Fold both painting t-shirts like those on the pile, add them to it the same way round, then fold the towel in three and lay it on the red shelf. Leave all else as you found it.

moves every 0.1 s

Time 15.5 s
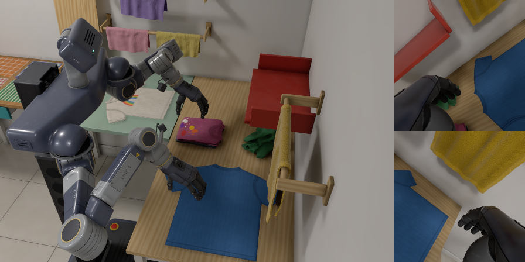C540 R493723440500600500599500484078t515500624i521592626m504594625r488594622l472595607e432697378 L495720533500600500401500516079t515500624i521408626m504406625r488406622l472405607e471693612

R492518500t500512500i500489500m500488500r500488500l501492503 L487521490t500488500i500511500m500512500r500512500l500508503e501493498
R492521501t500512500i500489500m500488500r500488500l500486502 L487523489t500488500i500511500m500512500r500512500l500513502e507500496
R492523501t500512500i500489500m500488500r500488500l500487501 L486525489t500488500i500511500m500512500r500512500l500513501
R491526501t500504500i500499500m500499500r500495500l500495499 L486528489t500496500i500501500m500501500r500505500l500505500
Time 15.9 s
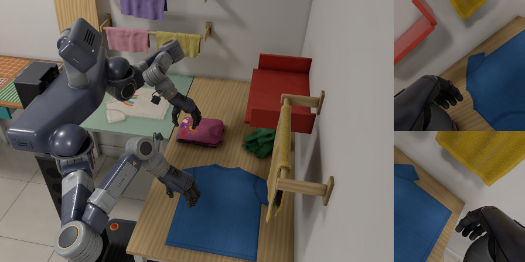C540 R490733440500600500599500484050t515514624i521579626m504579625r488579622l473579610e428703377 L490731528500600500401500516050t515485624i521421626m504421625r488421622l473421610e474692610

R490528501t501514498i500494499m500497499r500496500l500498499 L485530488t501486498i500506499m500503499r500505500l500503499
R490530501t500503500i500496500m500496500r500498500l500499500 L485532488t500497500i500504500m500504500
R490532501i500498500m500498500e487518499 L485535489i500502500m500502500l500502500e519507482
R491534501t500511498i500492499m500495499e486517500 L485536490t500489498i500508499m500505499e519509480
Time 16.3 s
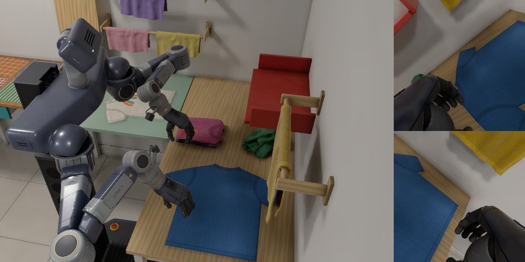C540 R486747440500600500599500484042t515519624i521576625m504577625r488577622l472578609e423711377 L483746523500600500401500516042t515481624i521424625m504423625r488424622l472422609e481695603

R491535501t500499500i500499500m500499500r500499500e485519501 L486536491t500501500i500501500m500501500e519514478
R491535502e485520502 L488537491e517518477
R492534502e486518503 L489537493e514520479
R493533502 L489535494e512520481
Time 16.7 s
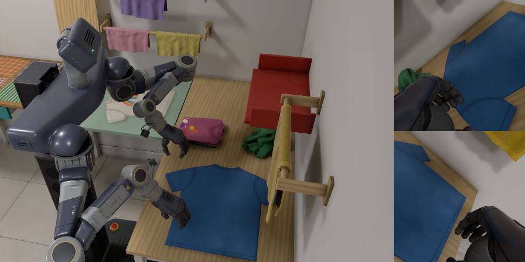C540 R483763441500600500599500484041t515519624i521575625m504576625r488576622l473578609e416719377 L478762519500600500401500516041t515481624i521425625m504424625r488424622l472422609e489703593

R494532501i500501500 L491533495i500499500
R495530500 L493531497
R496527500 L493529498e500523493
R496526501 L494527498e498523495
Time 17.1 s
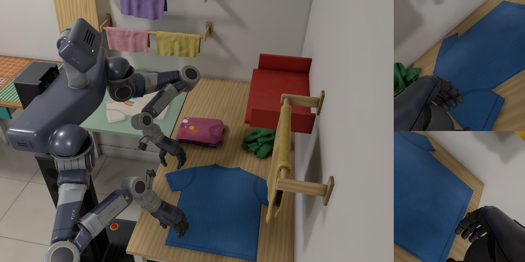C540 R481776441500600500599500484042t515519624i521575625m504576625r488576622l473578609e411726379 L475776518500600500401500516042t515481624i521425625m504424625r488424622l472422609e491712587

R496524502 L496524499e499515494
R497522501 L496522499
R498521500 L497521499
R498519500 L497519500
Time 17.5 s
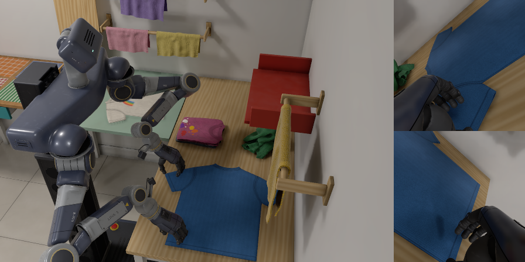C540 R480786441500600500599500484042t515519624i521575625m504576625r488576622l473578609e408730381 L474786517500600500401500516042t515481624i521425625m504424625r488424622l472422609e490719585

R498511501 L498511501
R498503501
hold
hold
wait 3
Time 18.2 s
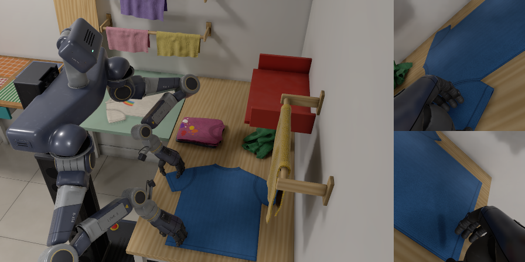C540 R479788441500600500599500484042t515519624i521575625m504576625r488576622l473578609e407731381 L474788517500600500401500516042t515481624i521425625m504424625r488424622l472422609e490720584

R499499500 L499499500
hold
R499499501
R499499501
hold
R499501500500500499500 L499501501500500499500
R499503500500500498500 L499504501500500497500
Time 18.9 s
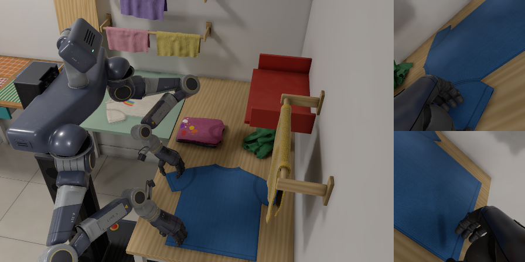C540 R479788441501600500599499484042t515519624i521575625m504576625r488576622l473578609e406731381 L474788517501600500401501516042t515481624i521425625m504424625r488424622l472422609e490721584

R499505501499500497500 L499506501499500496500
R500506501499500496500 L499506500499501497500
R499504501 L499504500500501498500
R499501500500500499500 L498502501500500499500
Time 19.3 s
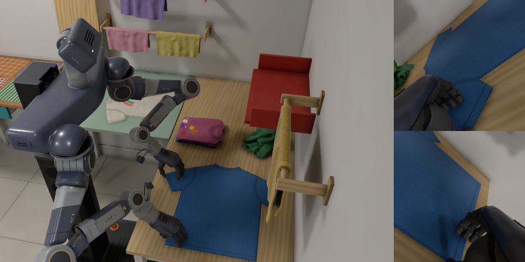C540 R480790441505600499599495484042t515519624i521575625m504576625r488576622l473578609e404733382 L474790517505600499402505517042t515481624i521425625m504424625r488424622l472422609e490723582

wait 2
R499500501
L499500500
L500501500
R499500500 L500502500
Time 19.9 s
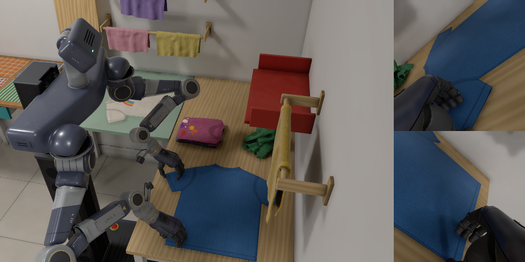C540 R480790441505600499599495484042t515519624i521575625m504576625r488576622l473578609e404733382 L474791517505600499401505516042t515481624i521425625m504424625r488424622l472422609e490723582

L499502501
R500501500 L499502501
L499502500
R499500501 L499502500
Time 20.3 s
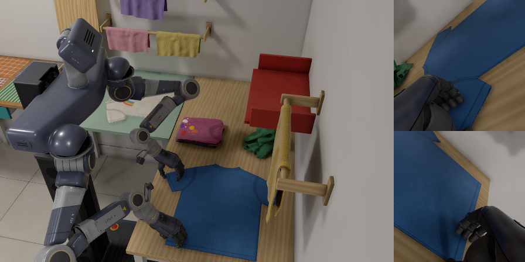C540 R480791441505600499599495484042t515519624i521575625m504576625r488576622l473578609e404733383 L474792517505600499401505516042t515481624i521425625m504424625r488424622l472422609e490724582

L499502501
L500502501
R499500500 L500502500t500501500
hold
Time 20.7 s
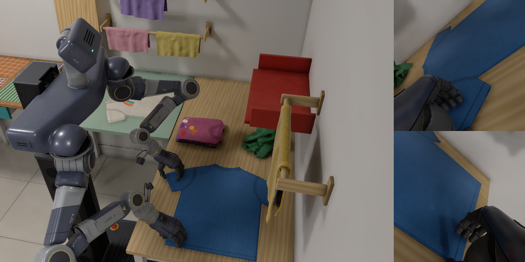C540 R480791441505600499599495484042t515519624i521575625m504576625r488576622l473578609e404733383 L474792517505600499401505516042t515481624i521425625m504424625r488424622l472422609e490724582

R500501500
L499502501t500501501
hold
R499499501
L500503501
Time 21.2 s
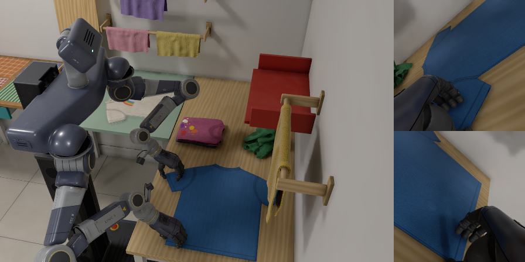C540 R480791441505600499599495484042t515519624i521575625m504576625r488576622l473578609e404734383 L474792517504600499401505517042t515481624i521425625m504424625r488424622l472422609e490724583

R499500501500500501500 L500503501501500500500
R500502501500500502500 L500503501501500501500
R500502501500500502500 L500504501501500502500t500502500
R500502501501500502500
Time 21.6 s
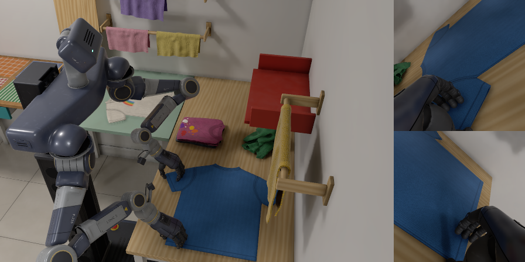C540 R480792441502600500599498484042t515519624i521575625m504576625r488576622l473578609e405734383 L474792517502600500401502517042t515481624i521425625m504425625r488424622l472422609e490723583

R499502500501499502500 L500504501500499501500
R499501500500499502500
L499503501501500501500
Rm500499500 Lt501501500
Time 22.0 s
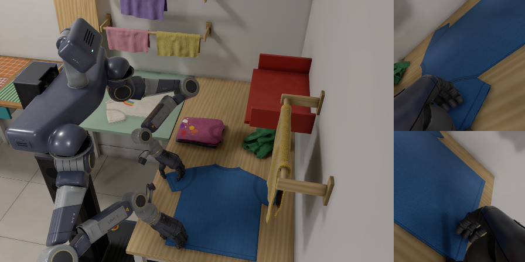C540 R480792441500600500599500485042t515519624i521576625m504576625r488576622l473578609e406733382 L474792517501600500401501516042t515482624i521425625m504425625r488424622l472422609e490723583

hold
Ri500499500 Lm500499501
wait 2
R500501501t500504500i500495500m500495500r500495500l500496500 Lt500495500i500504500m500504500r500505500l500504500
R501501500 L500503501
R501501500t500504500i500495500m500495500r500495500l500496500 L501503501t500495500i500504500m500505500r500505500l500504500
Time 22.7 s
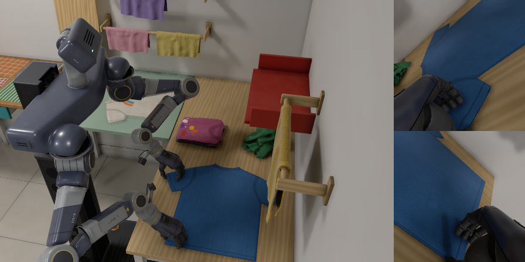C540 R480792441500600500599500485036t515521624i521572625m504572625r488572622l472575609e406733382 L474792517501600500401501516038t515480624i521427625m504427625r488428622l472425609e490723583

R501501500t500504500i500495500m500495500r500495500l500496500 L501502501t500495500i500504500m500504500r500505500l500504500
R501501500i500495500m500495500r500495500l500495500 L501502501i500504500m500504500r500505500l500505500
R501501500t500503500i500495500m500495500r500495500l500495500 L501503501t500496500i500504500m500504500r500505500l500505500
R501502500t500504500i500495500m500495500r500495500l500495500 L501503501t500495500i500504500m500504500r500505500l500505500
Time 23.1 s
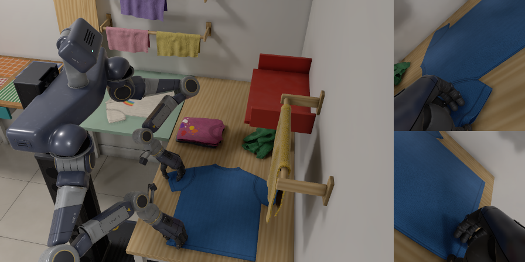C540 R481792441501600500599499485027t515525624i521567625m504567625r488566622l472570609e407733382 L475792517501600500401501516030t515476625i521431625m504432625r488434622l472431609e490722584

R501502500i500495500m500495500r500495500l500495500 L502502501t500495500i500504501m500504501r500505500l500506500
R501502500t500504500i500495500m500495500r500494500l500495500 Lt500494499i500504500m500504500r500505500l500506500
R501502500t500504500i500494500m500495500r500494500l500494500 L501503501t500495500i500505500m500504500r500505500l500506500
R501502500t500504500i500494500m500495500r500494500l500494500 L501503501t500496500i500506500m500505500r500505500l501506500
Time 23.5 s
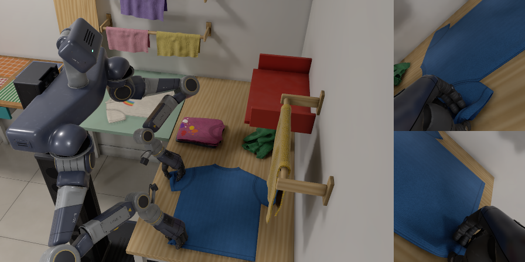C540 R482792441501600500599499485017t516529624i521561626m504561625r488559622l472563609e407733382 L477792516501600500401501516019t515470624i521435625m504437625r488440622l472438610e490722584

R501502500t499504500i500494500m500495500r500494500l500494500 L501502501t500497500r500505500l501506500
Rt499504500i500494500m500495500r500494500l500494500 L501503501t500495500i500505500m500505500r500505500l500506500
R500502500t500505500i500494500m500495500r500494500l500494500 L501503501i500506500m500505500r500505500l500506500
R501502500t500505500i500494500m500495500r500494500l501494500 L501502501t500495500i500505500m500505500r500506500l500506500
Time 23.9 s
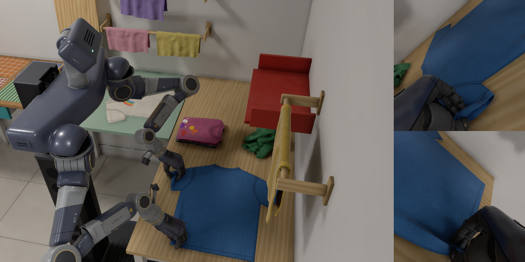C540 R483792441501600500599499485006t515534624i521555626m504555625r488552622l472555610e408733382 L478792516501600500401501516008t515465624i521442626m504442625r488446622l472445610e490721585

R501502500t500505500i500493499m500495500r500495499l501494500 Lt500495500i500506500m500505500r500506500l500506500
R501502500t500506500i500494498m500495500 L500503501t500495500i500506500m500505500r500505500
Rt500507500m500495500 Lt499494500i500506499m500505500
Rt501508497i499495498m500498499 L498502501t499493500i500506499m500505500
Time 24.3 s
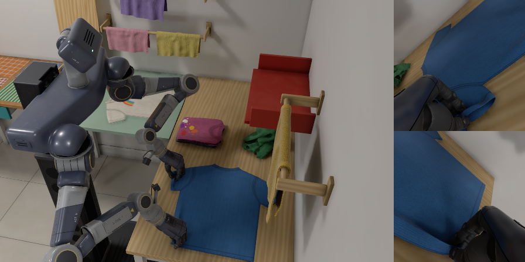C540 R484792441500600500599500485000t515536626i521550625m504550626r488547621l473550610e409733382 L478792516501600500401501516001t515463626i521447626m504447626r487452622l472451610e490721585

Rt502522492i498488495m500494497 Li500502499m500506499
Rt504534484i498481491m501491495 Lt501489497i499506498m500503499
Rt505537482i498479490m501490495 Lt502476490i498514495m500506497
Lt504464482i498520491m501509494
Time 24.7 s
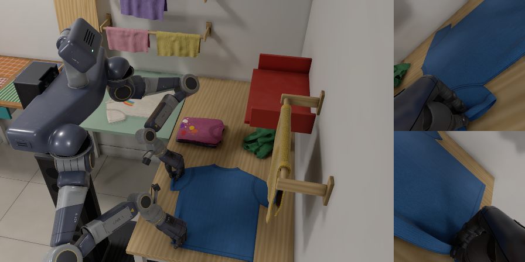C540 R484792441500600500599500485000t514538625i521550625m504549625r488547621l473549610e409733382 L478792516501600500401501516000t514462626i521448626m504449626r487453622l472451610e490721585

Lt505461480i498522490m501510494
L499502501
hold
Rt505535482
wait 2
R500500500500501501500 L502497500500500501500
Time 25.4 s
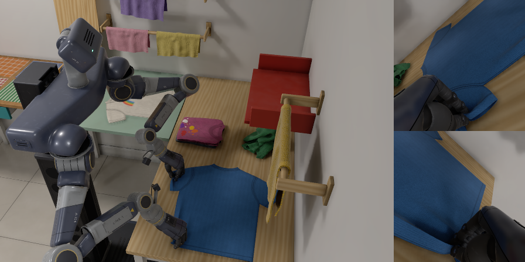C540 R484792441500600500599500485000t514539625i522549625m504549625r488547621l473549610e409733382 L478792516501600500401501516000t515461626i522449626m504449625r487453622l472451610e490721585

R500498500500501502500 L504491499500500502500
R501496500500500503500 L506488499
R502495500501500503500 L506487499500500502500
R502495500501500503500 L507486499500500502500
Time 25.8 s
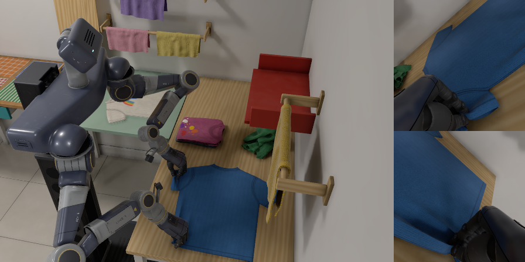C540 R485791441496600501599504484000t514540624i522549625m504549625r488547621l473549610e412733382 L481788516498600501401498516000t515461626i522449626m504449625r487453622l472451610e490717587

R502495500500500503500 L507486499500500502500
R502496499500500503500 L509486498501500502500e502486503
R503495499500500503500 L510486498501500502500e502485503
R504494499501500504500 L513485497500500503500e500483504
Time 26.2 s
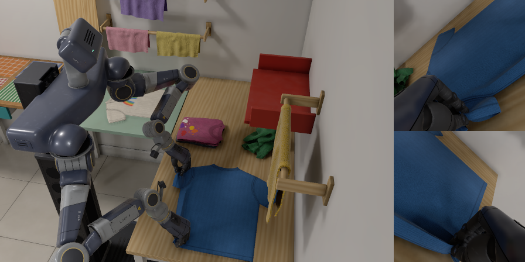C540 R486789440491600501598509484000t514540624i522549625m503549625r488547621l473549610e415731381 L485782515495600502401494516000t515461626i522449626m504449625r487453622l472451610e490711589

R504495499501500504500 L515485497500500503500e499484506
R504495499500500504500 L517485497500500503500
R505494500500500505500 L518486497500500503500
R506494500501500505500 L520487496500500503500
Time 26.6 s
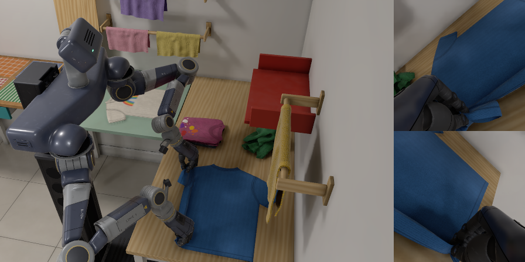C540 R488787440484599502597516484000t514540624i522549625m503549625r488547621l473549610e420728381 L492775513489599502402489516000t514461626i522449626m504449625r487453622l472451610e489705592

R506495499501500505500 L523489496501500503500
R506496498501501505500 L524491495501500503500e502489500
R507496498501500505500 L525492495500500504500e502490497
R508497499500500505500 L526496495500500504500
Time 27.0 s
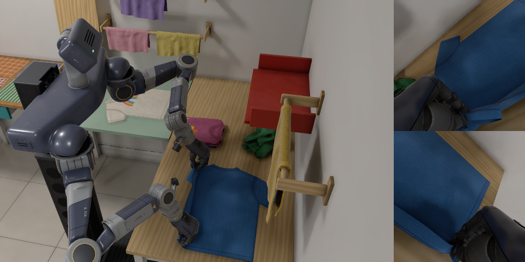C540 R491785439476597504596524484000t514540624i522550625m503549625r488547621l473549610e425726381 L503771511484599503403484516000t514461626i522449626m504449625r487453622l472451610e490700591

R508498499500500506500 L526500495500500503500
R507499499501500506500 L525503495500500503500
R507500499501500505500 L524504496500500504500
R506500499501500505500 L523506496500500503500e505503489
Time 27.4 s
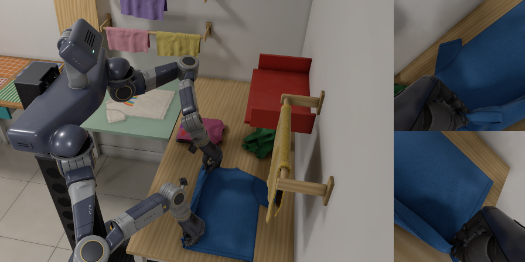C540 R494784439468594505593533485000t514540624i522550625m503549625r488547621l473549610e431725382 L514772509478597503404478516000t514461626i522449626m504449625r487453622l472451610e491702589

R505501499501500505500 L521508496501500503500e506501488
R505502499501500504500 L519511496501500503500
R505502500500500504500 L517513497500500503500
R504502500500500504500 L514513498500500502500
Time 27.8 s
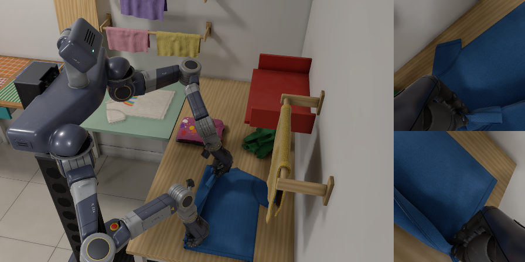C540 R497785438461592506591540485000t514540624i522550626m503549625r488547621l473549610e435724384 L523777506473596505405472516000t514461626i522449626m504449625r487453622l472451610e493704584

R503503499501500504500 L512512498500500502500
R502503499501501504500 L511512498500500502500
R502503500500500504500 L509512498500500502500
R502503500500500503500 L508512499500500502500
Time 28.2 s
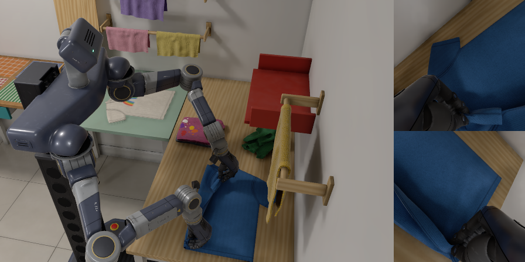C540 R498787438455589507588546486000t514541624i522550626m503549625r488547621l473549610e438724385 L529782505469595505406469516000t514461626i522449626m504449625r487453622l472451610e494708581

R502503500500500503500 L506512499500500502500
R501503500500500503500 L506512499
R501503500500500502500 L505511500501500501500e503503491
Re504498501 L502506500
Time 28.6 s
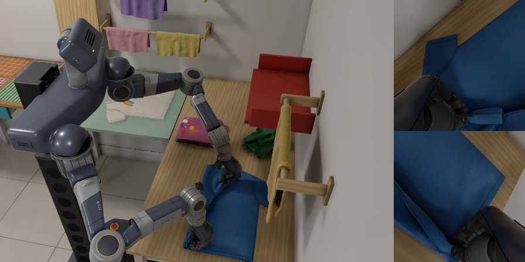C540 R499788438451587508586549486000t514541624i522550626m503549625r488547621l473549610e441725386 L531788505466594506407466515000t514461626i522449626m504449625r487453622l472451610e495710578

L500501500
R499499500500500500500
hold
hold
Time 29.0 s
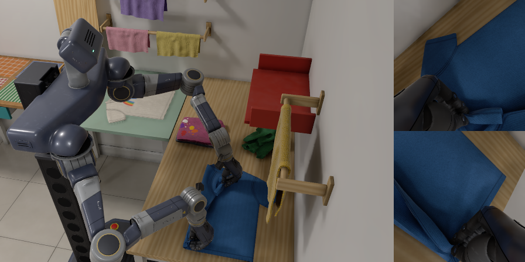C540 R499788437451587508586550486000t514541624i522550626m503549625r488547621l473549610e441724386 L532788505467594506407466515000t514461626i522449626m504449625r487453622l472451610e495710577

Rt505533483 Lt505463481i497520491l500499500
Rt503521490i498490495m501499497r499507501l498506501 Lt503475489i498510496m500502498r499493501l499495500
Rt501497499i499509500m500514500r499517502l497518501 Lt501501497i499491500m500486500r499480502l497482501
Rt501478500i500522500m500523500r499525501l499525500 Lt501519499i500478499m500480500r499472501l499476500
Rt501474501i499521500m500519500r500518500l501518499 Lt501524500i499479500r500481500l502478499
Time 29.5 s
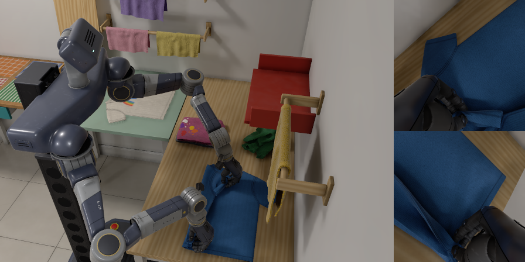C540 R499788437451587508586550486009t515537623i521559626m504562625r486563623l470566611e441724386 L532788505467594506407466515009t515463624i521440626m504438625r486435624l470435611e495710577

Ri499518499m500514500r501509499 Li500483499m500486500r501493498
Rt500493500i499507499r501506499l501505499 Lt500508500i500493500m500493500r501497498l502494499
Rm500503500 Li500498500
Rt500501500
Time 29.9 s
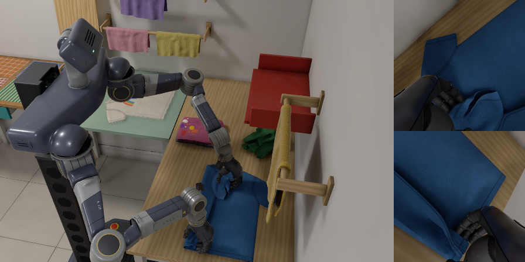C540 R499788437451587508586550486043t515517624i520575625m504576625r487575622l472577609e441724386 L532788505467594506407466515043t515482624i521424626m504425625r487425622l473422609e495710577

Li500501500
hold
L500499500
R500499501
hold
